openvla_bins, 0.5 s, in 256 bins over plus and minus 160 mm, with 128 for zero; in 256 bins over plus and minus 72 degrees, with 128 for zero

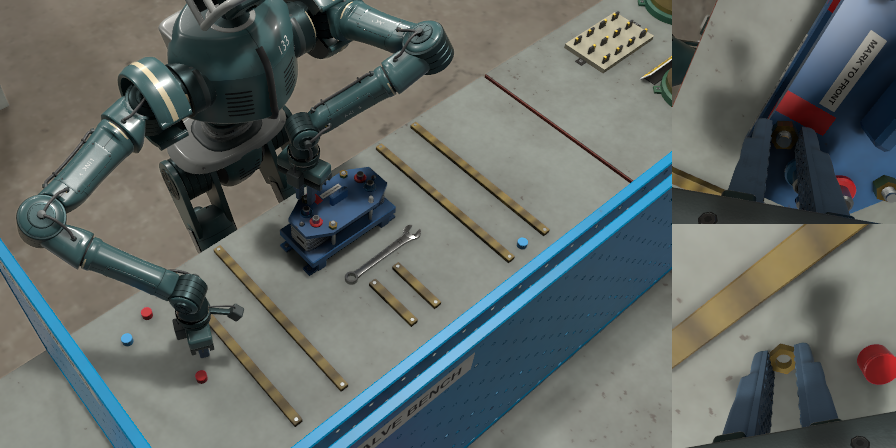R -281 261 1731, 0 61 79, 29 76 -58, 17. L -68 -63 1829, 0 60 80, 84 43 -33, 19. Base. Camera 2364, 0 -61 -80

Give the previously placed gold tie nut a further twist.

128 128 128 128 128 128 1 128 127 128 128 154 162 0 128 128 128
